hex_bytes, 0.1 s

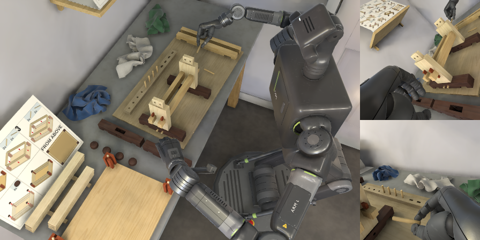R 66 1075 1150, -36 74 -57, -91 -14 39, 0, tips 15 37 124, 16 56 126, 7 45 63, -10 43 56, -22 42 51. L -67 1031 547, -24 90 37, 19 42 -89, 26, tips 15 -27 125, 21 -68 126, 4 -67 125, -12 -68 121, -27 -70 109. Base. Camera 1223, -3 83 55, 100 3 0

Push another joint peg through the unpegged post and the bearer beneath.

7877E086480681688CFFF800800800800800800800800800800800800800800800800800800800800800BB0800800800800800800800800800800800800800800800800800800
